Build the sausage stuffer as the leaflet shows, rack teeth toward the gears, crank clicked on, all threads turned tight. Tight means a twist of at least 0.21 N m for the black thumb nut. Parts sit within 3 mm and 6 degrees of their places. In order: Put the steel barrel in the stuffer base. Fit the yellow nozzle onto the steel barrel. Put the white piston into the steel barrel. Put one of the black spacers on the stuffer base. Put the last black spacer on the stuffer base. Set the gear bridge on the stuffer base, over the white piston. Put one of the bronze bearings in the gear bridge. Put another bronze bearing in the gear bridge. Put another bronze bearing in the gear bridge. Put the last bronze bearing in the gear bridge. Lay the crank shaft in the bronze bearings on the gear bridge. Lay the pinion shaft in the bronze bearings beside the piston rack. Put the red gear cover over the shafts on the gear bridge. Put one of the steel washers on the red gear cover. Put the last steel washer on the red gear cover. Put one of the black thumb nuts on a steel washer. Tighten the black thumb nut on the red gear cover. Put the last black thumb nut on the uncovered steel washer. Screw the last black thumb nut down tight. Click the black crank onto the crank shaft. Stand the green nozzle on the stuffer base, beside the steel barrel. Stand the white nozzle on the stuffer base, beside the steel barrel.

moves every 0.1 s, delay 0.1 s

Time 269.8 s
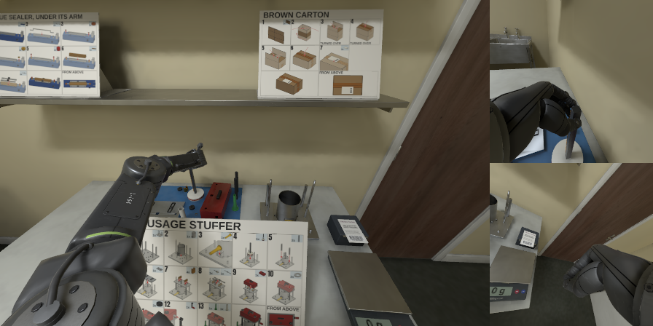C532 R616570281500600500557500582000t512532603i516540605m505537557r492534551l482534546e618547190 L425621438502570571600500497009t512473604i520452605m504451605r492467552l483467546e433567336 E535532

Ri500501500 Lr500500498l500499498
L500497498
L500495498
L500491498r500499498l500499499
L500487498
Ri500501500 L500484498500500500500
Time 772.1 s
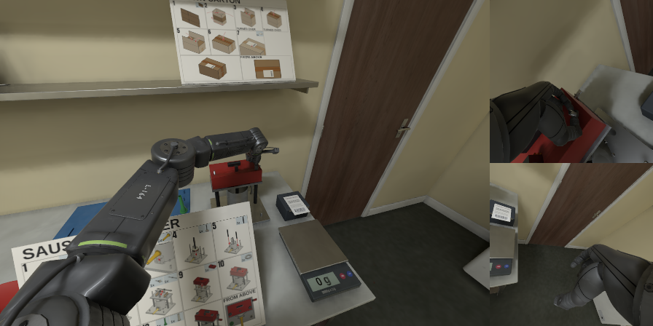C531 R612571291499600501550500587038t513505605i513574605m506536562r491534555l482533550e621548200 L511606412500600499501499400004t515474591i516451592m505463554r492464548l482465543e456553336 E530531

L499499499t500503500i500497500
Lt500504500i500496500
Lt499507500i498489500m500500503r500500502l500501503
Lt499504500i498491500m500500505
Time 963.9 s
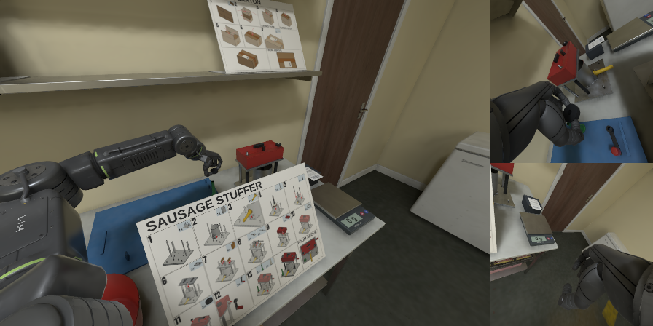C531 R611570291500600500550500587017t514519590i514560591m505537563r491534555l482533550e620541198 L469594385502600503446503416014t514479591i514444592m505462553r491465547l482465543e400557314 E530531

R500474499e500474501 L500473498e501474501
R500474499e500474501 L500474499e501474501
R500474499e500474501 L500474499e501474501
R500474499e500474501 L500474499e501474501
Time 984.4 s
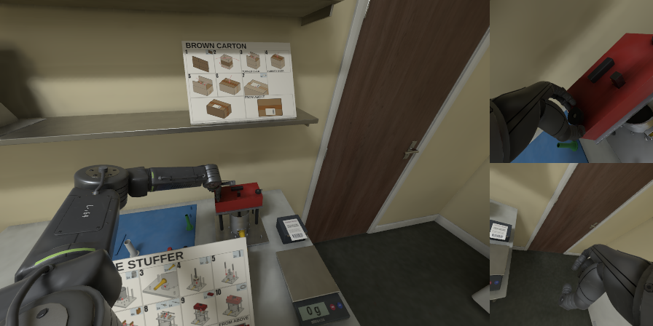C531 R612571291500600500550500587017t514519590i514560591m505537563r491534555l482533550e620540198 L468634397501600499525498403036t513484604i520435605m506435605r492466555l482467550e418565327 E530531

Li500504501
L499500498500496501500i500505500m500505500
L498500498500516501500t500502500i500505500m500505500
L499500499500539501500t500501500i500501500m499500500
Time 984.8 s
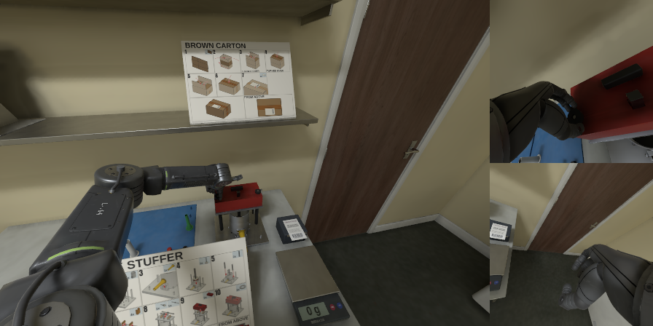C532 R611571291500600500550500587017t514519590i514560591m505537563r491534555l482533550e619540198 L468634397501600500553500415028t513481604i520441606m506441605r492467556l482467551e423566330 E530531

L499500499500559500500t500494499i500503499m500501499r499500499l500500499
L499499498500569500500t501487497i499505498m500504498r500500498l500500498e466494481
L498499498500569499500t501481496i499508498m500508498r500500497
L498498499501564499500i499507498l501500498
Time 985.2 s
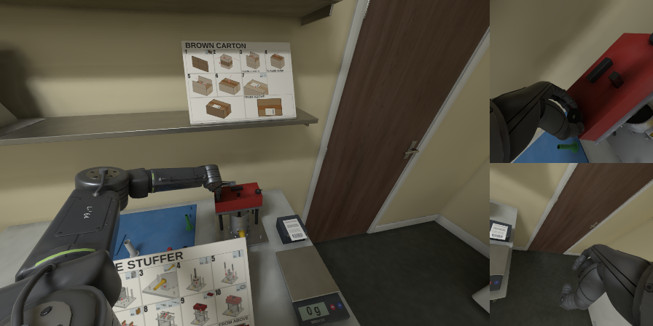C531 R611571291500600500550500587017t514519590i514560591m505537563r491534555l482533550e619540198 L468634397499600498503498400023t514480604i520445605m505443604r492467555l482467550e415566325 E530531

L497498500501559498500t500485496i499509498m500508498r500500498l501500498
L498498501501557498500t499486496r500500498
L498498502501556498500r500500498l500500498
L498498502501559498500m499508497r500500498l500500498
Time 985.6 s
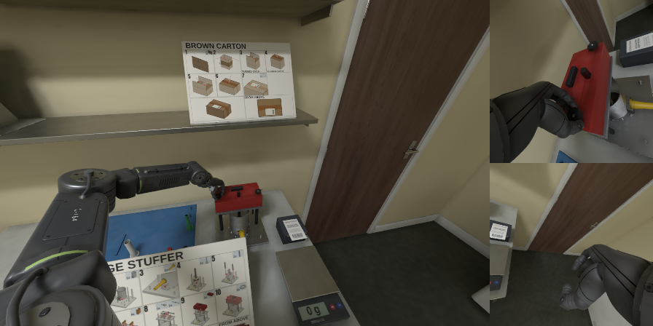C531 R611571291500600500550500587017t514519590i514560591m505537563r491534555l482533550e619540198 L468634396498600498438497421021t515477604i520444605m506443605r492467552l483467547e411565323 E530531

L499498502501565498500
L499498501501560497500t498492498i499505499m500504499
L500498500501541496500t499499500i500501500m501500500r500500501l500500501
L500498500500510497500t498501500i500499500m501499500e510501505
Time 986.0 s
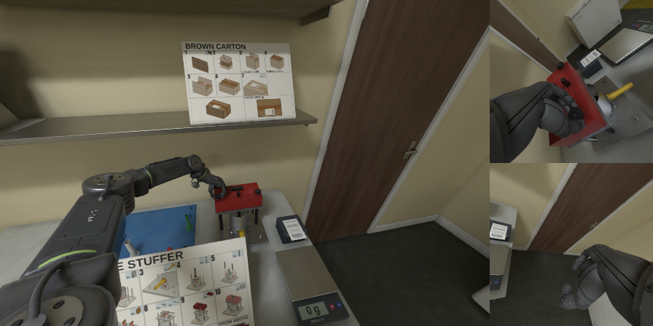C531 R611571291500600500550500587017t514519590i514560591m505537563r491534555l482533550e619540198 L467634397497600499403497477021t517478604i520444605m505444605r492467550l482467545e420571328 E530531

L499499500500475499500t498501500m500498500
L498499499500451500500t497502500i500498500m500497500
L499498498501442500500t498502500i500498500m500497500
L500498497501442499500t498508500i499492499m500492500r500500501l500500501
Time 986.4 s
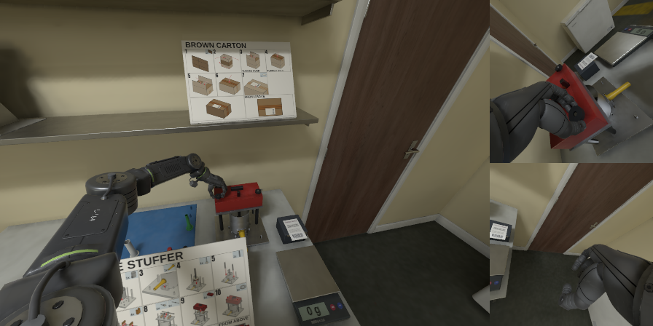C532 R611571291500600500550500587017t514519590i514560591m505537563r491534555l482533550e619540198 L467634397498600499405498468026t517480604i521441606m506441605r492467551l482467546e418570326 E530531

L502498497501444498500t498507500i499492499r500500503e487482494
L503498498501445498500t498505500i499494499l500501502
L503498498502444498500t498502500i500499500r499499503l500500501e501498500
L502498500502438499500r500500501l500500501
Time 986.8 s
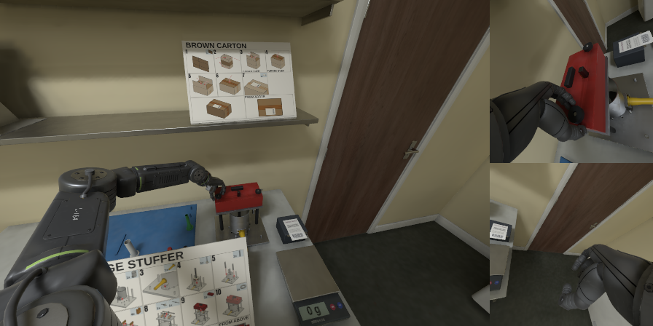C531 R612571291500600500550500587017t514519590i514560591m505537563r491534555l482533550e620540198 L467634397498600498443497418041t514487604i520433605m506434605r492467553l482467548e412564323 E530531

L500497501503432500500t499498500i500503500m499503500r500499501l500500502
L499497501503427500500t500496500i500501500m499501500e534506520
L500497501503429501500t500491499i500503500m500503500r500499499l501500500
L500498500502448501500t500496500i500504500m500504500r500500501l501500500
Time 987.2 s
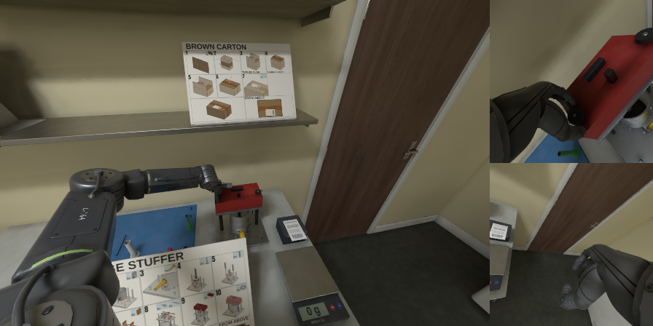C531 R612572291500600500550500587017t514519590i514560591m505537563r491534555l482533550e620540198 L468635397500600498511498401038t513486605i520434605m505435605r492466555l482467550e416566326 E530531

Lt499496500i500509500m500509500
Lt500502500i500504500m500505500l500500501
L499499498500501501500t500502500i500504500m500505500
L498500498500523501500t500499500i500499500m500501500
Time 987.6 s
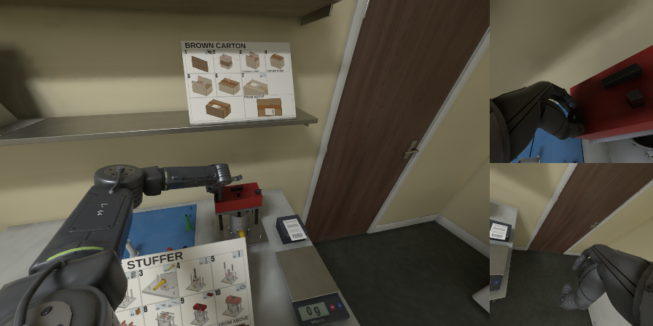C532 R611571291500600500550500587017t514519590i514560591m505537563r491534555l482533550e619540198 L468634397501600500552500415027t512482604i520441605m505442605r492466556l483467550e423567329 E530531

L499500499500546500500t501491499i500503500m500503499r500500499l500500499
L499500498500563500500t501484497i499506499m500506498r500500497l500500498e465493482
L499499498500570499500t501482495i499508498m500507497
L498499498500568499500m500507497l501500498
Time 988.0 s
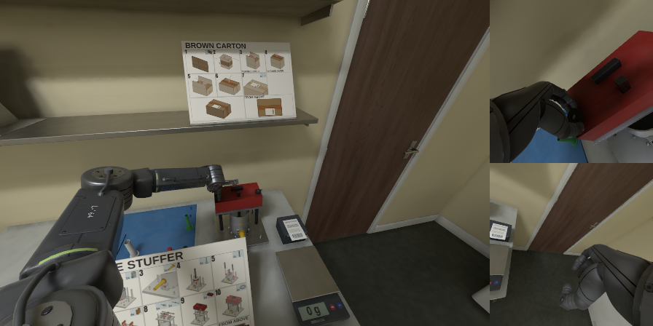C531 R611571291500600500550500587017t514519590i514560591m505537563r491534555l482533550e619540198 L468634397500600499517499401023t514479604i519444605m505444605r492466555l482467549e417566326 E530531

L498499500501562499500t499484495i500507498m500510497r500500498l501500498
L498498501501558499500t499485496r500500498
L498498501501556499500i499508498r500500498l500500498
L498498501501557498500r499500498l500500498
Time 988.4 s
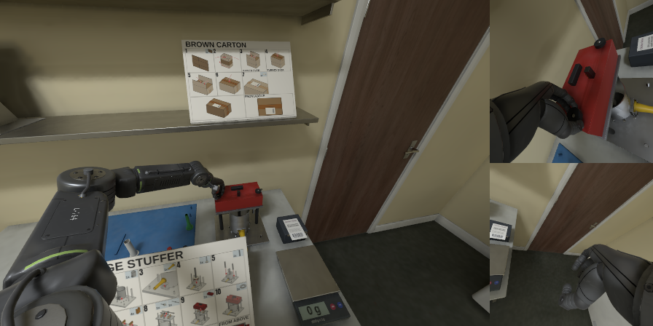C531 R612570291500600500550500587017t514519590i514560591m505537563r491534555l482533550e620540198 L468633396498600498447497415021t515477604i520444605m506443605r492466552l483467547e411564323 E530531

L498498501501561498500
L499498501501566497500t498486496i499507498m499509497r500500498l500500499
L499498501501555496500t498494499i500503500m500504499r501500500
L500498500t499500500i500501500m501500500l500500501
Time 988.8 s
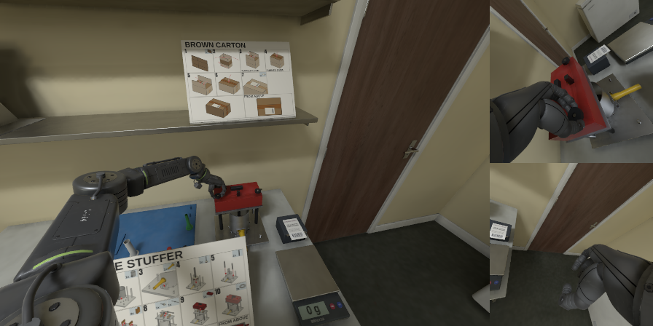C531 R611570291500600500550500587017t514519590i514560591m505537563r491534555l482533550e619540198 L467633397497600499406496465021t516478604i520444605m506444605r492466550l482467545e417569327 E530531

L500499500500499498500t498501500i500499500m500499500r500500501e501498499
L499499500500466500500t498502500m500498500e474487487
L498499499500447500500t498502500i500498500m500497500
L499498498501441499500t498504500i499497500m500496500
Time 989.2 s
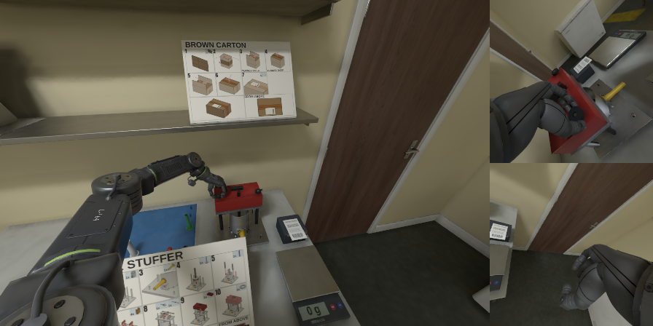C532 R611571291500600500550500587017t514519590i514560591m505537563r491534555l482533550e619540198 L467634397498600500402498479025t517480605i521442605m506442605r492466550l482467546e420571327 E530531

L500498497501442498500t498508500i499492500m500492500r500500502l500500501
L502498498501444498500t498507500i499492500
L503498498502445498500t498504500i500495500l500500501
L503498499502443499500i500499500r500500502l500500501
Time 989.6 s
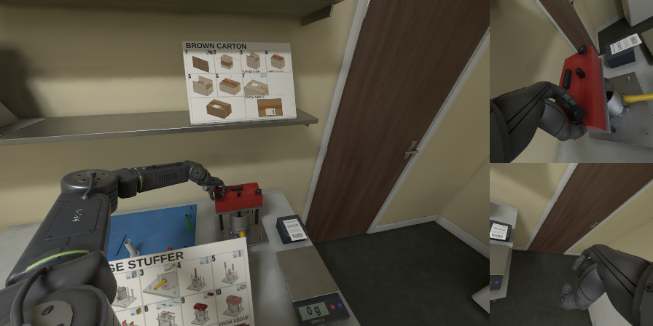C531 R612571291500600500550500587017t514519590i514560591m505537563r491534555l482533550e620540198 L467634397498600498435497424039t515486605i520434605m506435605r492467552l482467547e412565323 E530531

L502497500502437499500i500501500m499500500l500500501
L501497501503431500500t499497500i500504500m499503500r499500503l500500503
L500497501503427500500t500494500i500502500r499500502l500500502
L500498500503433501500t499499500m500501500
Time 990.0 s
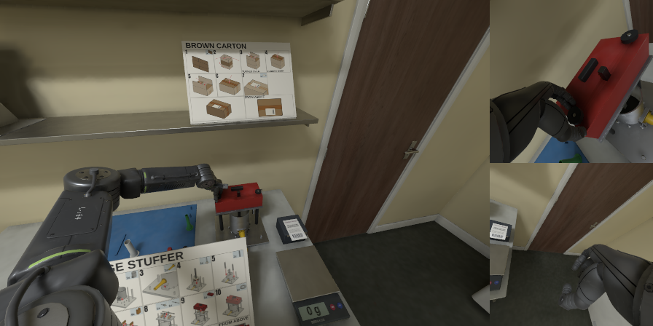C531 R612571291500600500550500587017t514519590i514560591m505537563r491534555l482533550e620540198 L468634397500600498496498400041t513487605i520434605m505434605r492467554l482467548e414565325 E530531

L500498499502455501500t500495500i500505500m500505500
L500499498
Lt500495500i500505500m500505500
L499500498499507501500t500495500i500506500m500505500
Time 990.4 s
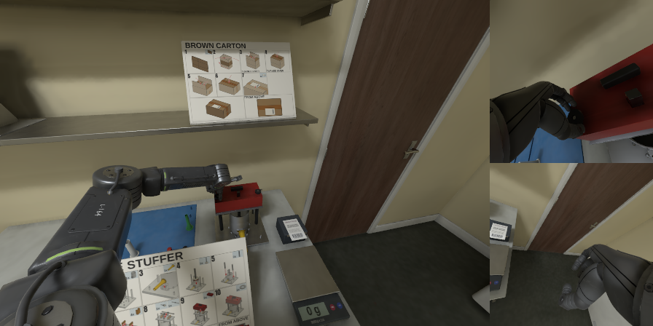C532 R611571291500600500550500587017t514519590i514560591m505537563r491534555l482533550e619540198 L468634397501600500551500414031t513482605i520439605m505439605r491467555l482467550e423567329 E530531

L498500498499530501500t500498500i500501500m500501500e484495493
L499500499499552500500t500492498i499503499m500503499r500499499l501500499
L498500499500566500500t500486496i499505498m500505497r500500497l501500498
L498500498500570499500t500483495i499507498m500507497
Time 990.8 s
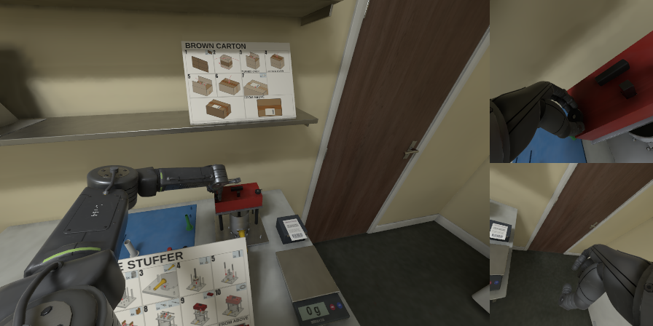C531 R611571291500600500550500587017t514519590i514560591m505537563r491534555l482533550e619540198 L468634397500600499530499405024t514480605i520443605m505442605r491466555l482467549e419566328 E530531

L497499499501566499500r500500498l501500498
L497498500501561498500t499485496i499507499m500509498r500500498l501500498
L497498501501557498500r500500498
L497498502502556498500i499508498r500500498l500500498
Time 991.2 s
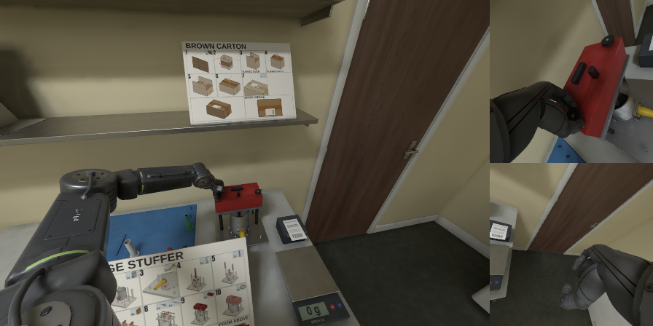C531 R612571291500600500550500587017t514519590i514560591m505537563r491534555l482533550e620540198 L468635396499600498457497410021t515476604i519444605m505442605r491466552l483467547e411565323 E530531

L498499502502558498500m500509497r500500498l500500498
L498499502501563498500
L499498502501565497500t496485495r500499498l500499499e547518523
L499498501501550497500
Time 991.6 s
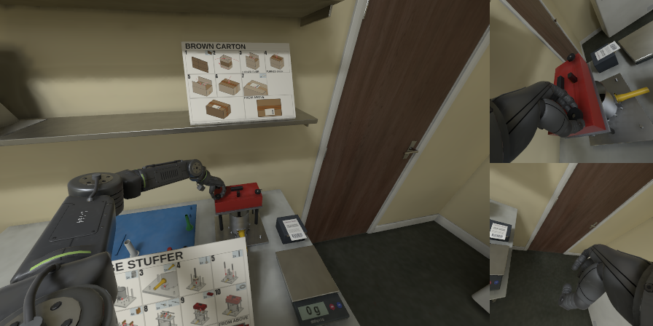C531 R611571291500600500550500587017t514519590i514560591m505537563r491534555l482533550e619540198 L467634397497600499412497453020t517477604i520444605m505443605r492467550l482467545e415569325 E530531

L500498501501529497500t494485495r500499498l500499499
hold
L499498501500504499500
hold
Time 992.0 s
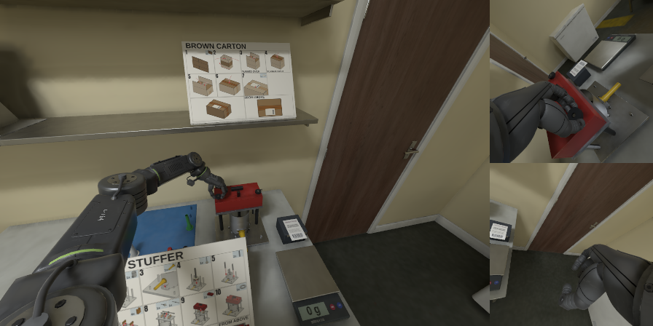C531 R611571291500600500550500587017t514519590i514560591m505537563r491534555l482533550e619540198 L468634397499600500400499494021t517477604i520444605m505443605r492466548l482466543e424572330 E530531

hold
Lt494485495r500499499l500499499
hold
L500500499500500500500
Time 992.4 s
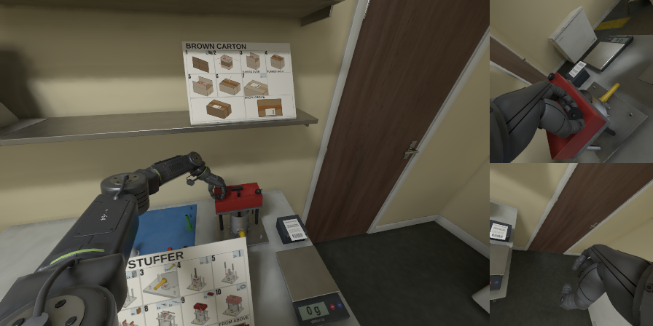C531 R612571291500600500550500587017t514519590i514560591m505537563r491534555l482533550e620540198 L468634397500600499400500495021t517477604i520444605m505443605r492465548l482466543e425573330 E530531

hold
Lt493485495r500499500
hold
L499499501t495486496i500506498m500507497
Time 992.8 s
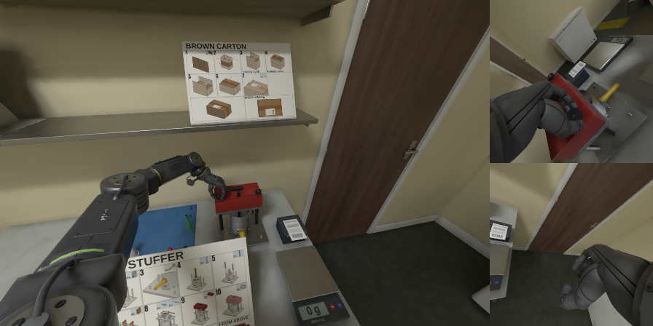C531 R612571291500600500550500587017t514519590i514560591m505537563r491534555l482533550e620540198 L468635396499600499400499495021t515477604i520445605m505443605r492465547l482465542e425573330 E530531

L500499502t499494499i500502500m500503499
L500498503501498499500t501500500i500499500m500501500r500501500
L500498503501482500500t501501500i499499500m500499500
L499499502501460501500t500501500i499498500m500498500
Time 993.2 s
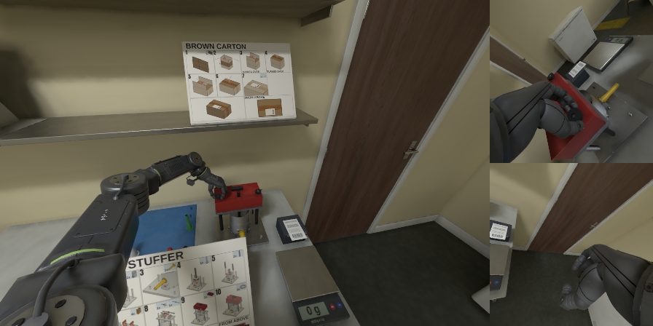C531 R612571291500600500550500587017t514519590i514560591m505537563r491534555l482533550e620540198 L468634397499600499400499495023t515479605i520444605m506443605r492464547l482465542e425573330 E530531

L499499500501445500500t499501500i499498500m500497500
L499498498501440499500t499503500i500497500m500496500
L501497497502442498500t498508500i500492500m500493500r500500503l501502502e477480488
L502497497502444498500t498507500i500491500m500494500r500501503l500502505
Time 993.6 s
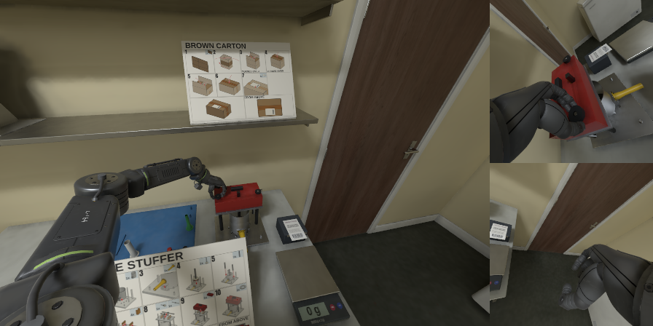C532 R611571291500600500550500587017t514519590i514560591m505537563r491534555l482533550e620540198 L467635397497600499415497448028t515481605i519440605m506440605r492465547l482465542e414569324 E530531

L503498497502445498500i500495500r500501506l500501503
L503498499501443498500t499502500l500500502
L502498500502437499500t499501500r500500502l500500503
L501497501503430500500t499498500i500504500m500502500r500500503l501500504
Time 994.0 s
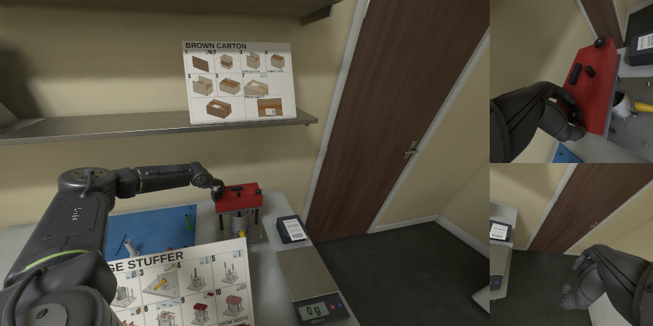C531 R612571291500600500550500587017t514519590i514560591m505537563r491534555l482533550e620540198 L468635396499600498461497408042t513487605i520433605m506434605r492466553l482467546e411564323 E530531

L500497501503426500500t500493500i500502500r500500502
L500497501503433501500t500499500i500501500m500501500
L500498499502455501500t500495500i500505500m500505500
Lt500495500
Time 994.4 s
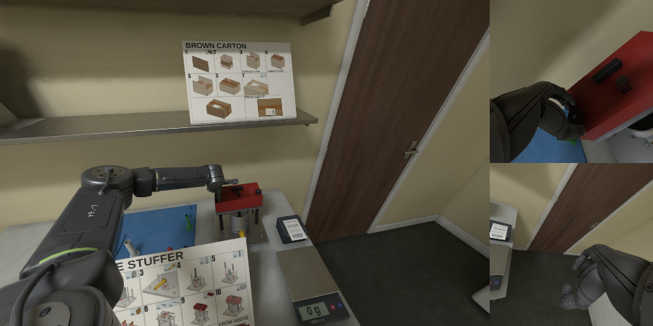C531 R612571291500600500550500587017t514519590i514560591m505537563r491534555l482533550e620540198 L468634397501600499536499407036t513484605i520435605m506435605r492466555l483467550e420566328 E530531

L499500498500492501500t500495500i500505500m500505500
L498500498499507501500t500501500i500505500m500505500
L498500499499530500500t500499500i500503500m500503500
L499500499499551500500t500492498i500502499m500502499l500500499
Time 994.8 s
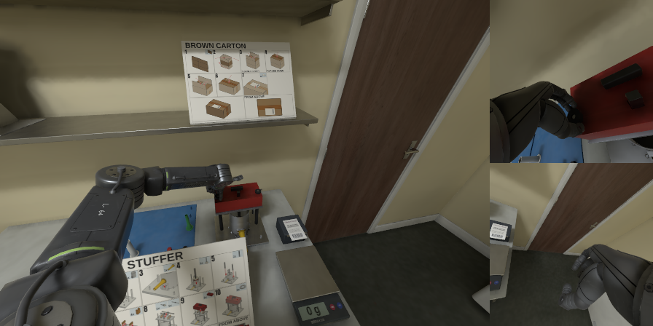C531 R611571291500600500550500587017t514519590i514560591m505537563r491534555l482533550e619540198 L468634397500600500552500414028t513481605i520441605m506441605r492466555l483467550e423567330 E530531

L499500499500566500500t501485497i499504499m499504498r500500498l500500498
L499499498500570499500t501481494i499506498m499506497e471494484
L498498499501567499500m500506498r500500497l500500498
L498498500501563498500t498484495i500507498m500508497l500500498
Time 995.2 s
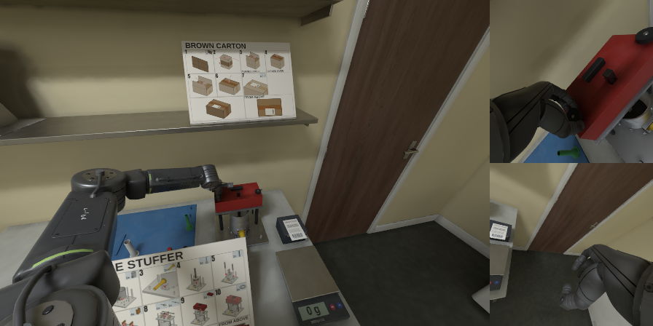C531 R611571291500600500550500587017t514519590i514560591m505537563r491534555l482533550e619540198 L468634397499600498492498400021t515477604i519444605m505443604r492466554l482467548e414566325 E530531

L498498502502559498500t498486496m500509497r500500498
L498498502502557498500r500500498l500500498
L498498502502558498500t497485496r500500498
L499498502501563498500
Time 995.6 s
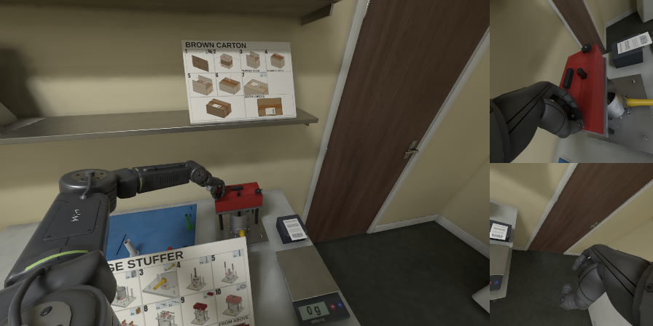C531 R612570291500600500550500587017t514519590i514560591m505537563r491534555l482533550e619540198 L468634396498600498431497428020t516477604i520445604m505443604r492466551l482467546e412566323 E530531

L499498502501564497500t497489497i499505499m500505499r500500499l500500499
L500498502500548496500t499497499i500502500m500502500r500500501l500499500
L500498501500522496500t499501500i500500499m500499500l500500501
L500498501500485498500t498501500i500499500e489492495
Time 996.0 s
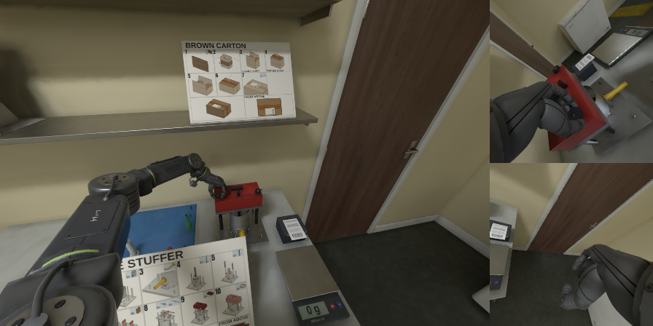C531 R612570291500600500550500587017t514519590i514560591m505537563r491534555l482533550e619540199 L467634397498600500401498485021t518477604i521444605m505443605r492466550l482466545e422572329 E530531

L499498500501457500500t497502500i500498500m500498500
L499498498501443500500t498502500i500498500m500497500
L500498497501441499500t497506500i499495500m500493500r500500501l500500501
L502498497501443498500t497508500i499492500m500493500r500500502
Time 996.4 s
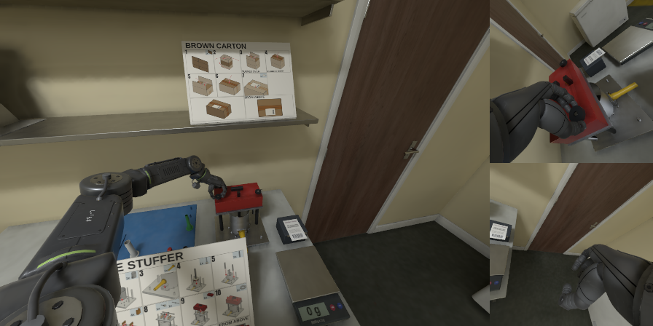C532 R611571291500600500550500587017t514519590i514560591m505537563r491534555l482533550e620540198 L467635397497600499410497456027t517480604i521441605m505441605r492466551l482467546e416569325 E530531

L503498497501445498500t497506500r499500503l500501502
L503498498502445498500i500497500
L502498499502440499500r500500502l500501502
L501498501502434500500t499498500r500500502l500500502
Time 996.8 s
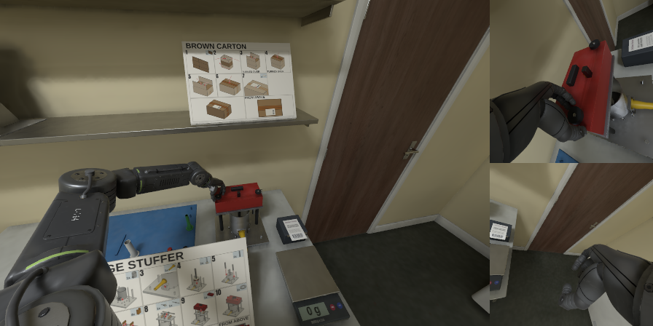C531 R612571291500600500550500587017t514519590i514560591m505537563r491534555l482533550e620540198 L468635396499600498453497412041t514487604i520433605m505434605r492466554l482467548e411565323 E530531

L500497501503429500500t499496500
L500497501503426501500t500491499i499503500m500503500r500500499l501499500
L500498500502441501500t500497500r500499500l501500500
Lt500496500i500508500m500507500r500500501
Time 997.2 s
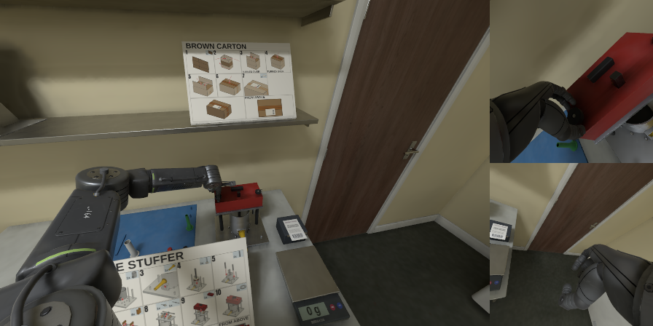C531 R612571291500600500550500587017t514519590i514560591m505537563r491534555l482533550e620540198 L468635397501600499525498403036t513483604i520434605m505435605r492466555l482467550e418566327 E530531

Lt499500500i500500501m500499500r500500501
L499499498500496501500t500492499i500502500m500502500r500500499l500500499
L498499498500516501500t501486497i499504499m500504499r500500497l500500498
L499500499500539501500t502483495i499507498m500507498
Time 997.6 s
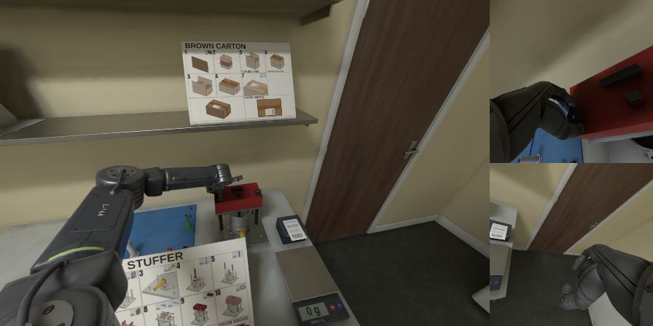C532 R611571291500600500550500587017t514519590i514560591m505537563r491534555l482533550e619540198 L468634397501600500553500415030t512481604i520438606m505438605r492466555l482467550e424568330 E530531

L498500499500559500500t501485496r500500498l501500498
L497500500500569500500t501484495i500505499m500506498r500500498l501500498
L497499500500570499500t499485496m500506499r500500498e473493484
L497499501500565499500r500500498l500500498
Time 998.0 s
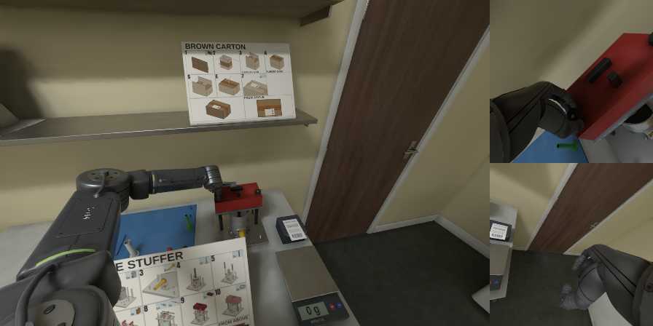C531 R611571291500600500550500587017t514519590i514560591m505537563r491534555l482533550e619540198 L468635397499600498504498400021t515476603i519443604m505442604r492466552l483467547e415567326 E530531

L497499502501561498500t497486496r500500498l500500498
L498499502502558498500m500507498r500500498
L498499503502557498500r500500498l500499498
L498499503501560498500
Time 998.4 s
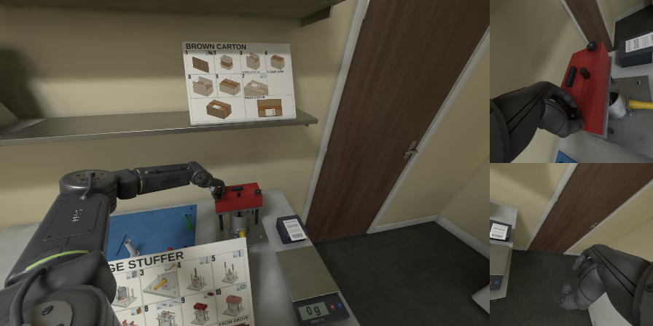C531 R612571291500600500550500587017t514519590i514560591m505537563r491534555l482533550e620540199 L468635396498600498438497422021t516476604i520443604m505442604r492467550l482467545e411566323 E530531

L499499503501566498500
L500499502501559496500t497493498i500502499m500503499
L501499502501539496500t499500500i500501500m499500500r500500501l500501501
L501499502501506497500t498501500i500499500m500499500
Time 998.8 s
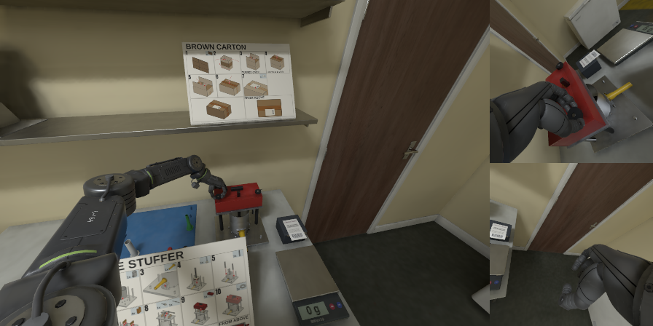C531 R612571291500600500550500587017t514519590i514560591m505537563r491534555l482533550e619540199 L467635397497600499403497477021t518476604i520443604m505442604r492467549l482466543e420572328 E530531

L500499501500472500500t497501500m500498500e477490489
L499499500500450500500t497501500i500498500m500497500
L499498498501442499500t497501500i499498500m500496500
L500498497501442498500t496508500i499492501m500493501r500500502l500500501
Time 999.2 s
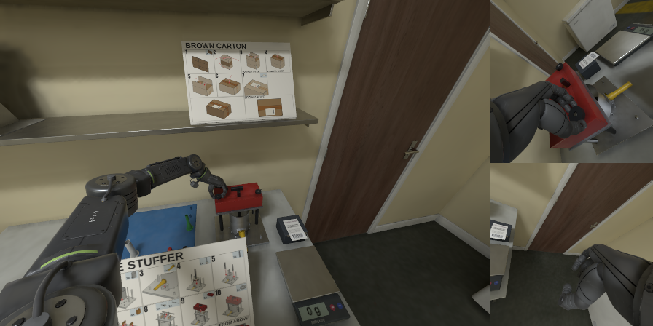C532 R611571291500600500550500587017t514519590i514560591m505537563r491534555l482533550e619540198 L467635397497600499406497465026t518480604i520441605m505440604r492467549l482467544e418571326 E530531

L502498496501444498500t496509500i500492501m500495501l500500503
L503498497501445498500t497507500i500496500r500499504
L503498498502444499500m500499500
L501498500502438499500r500499503l500500501
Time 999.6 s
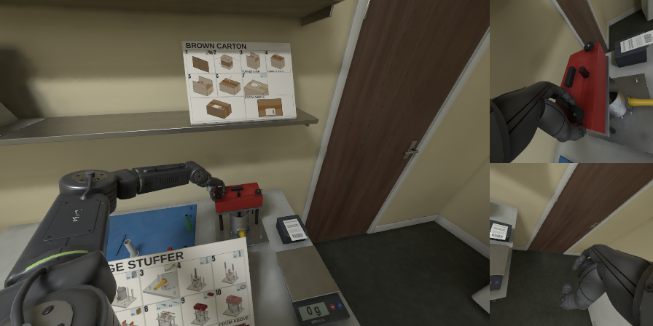C531 R612571291500600500550500587017t514519590i514560591m505537563r491534555l482533550e620540198 L468635397499600498445497417041t513487604i520433605m505435605r492467552l482467547e411566323 E530531

L500497501503431500500t499497500i500502500m501502500r500500502l500500503
L500497502503427500500t500493500l500500502
L500498501502430501500t500497500
L500498500502450501500t500496500i500507500m500504500
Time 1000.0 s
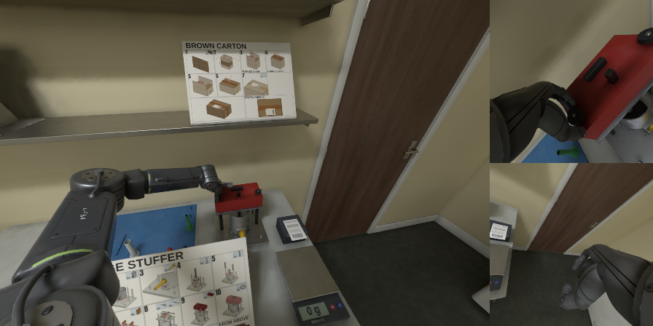C531 R612571291500600500550500587017t514519590i514560591m505537563r491534555l482533550e620540198 L468635397501600498513498401037t513486604i520436605m506436605r492466555l482467549e416567326 E530531

Lt500496500i500504500m500504500
Li500504500m500504500
L498500498500503501500t500496500i500504500m500504500e503497502
L498500499499525501500t500501500m500504500
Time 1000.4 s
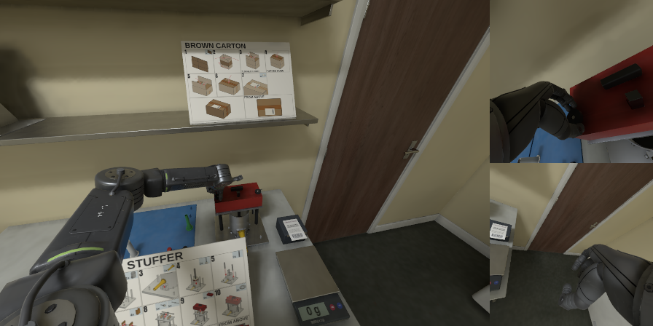C532 R611571291500600500550500587017t514519590i514560591m505537563r491534555l482533550e619540198 L468634397501600500553500415029t513481604i520440605m506440605r492466555l482467550e423568329 E530531

L499500499499548500500t500499500i500499500m499500500
L499500499499564500500t500492498i500501499m500502499r499500499
L499500498500570499500t501484496i500505499m500506498r499500497l501499498
L498499498501568499500t501481495i499508499m500508498
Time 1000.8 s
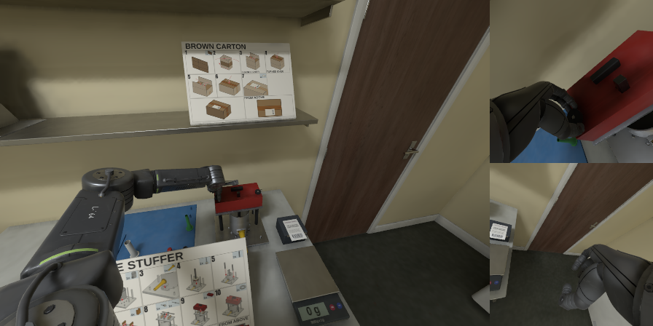C531 R611572291500600500550500587017t514519590i514560591m505537563r491534555l482533550e619540198 L468635397500600498516498401026t513480604i520442605m505442605r492466555l482467550e417567326 E530531

L497498499501564499500i499506499
L497498501502560499500i499507498m499509497r500500498l500500498
L497498502502558498500t498486496r500500498
L498498503501557498500r500500498l500500498
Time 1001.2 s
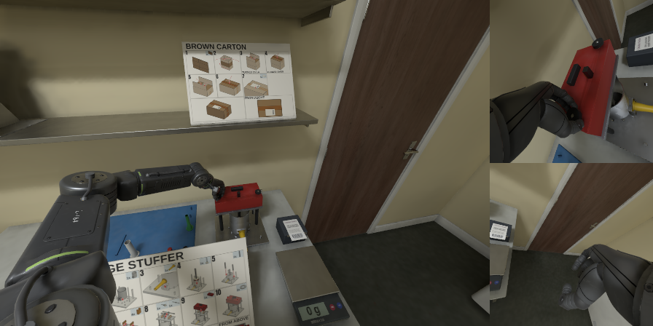C531 R612572291500600500550500587017t514519590i514560591m505537563r491534555l482533550e620540198 L468635396498600498445497416021t515477604i520444605m505442605r491466552l482467547e411567323 E530531

L498498502501562498500t497485495r500500498l500499498
L499498502501565497500e545517523
L500498502501552496500t495485495r500499498l500499498
hold
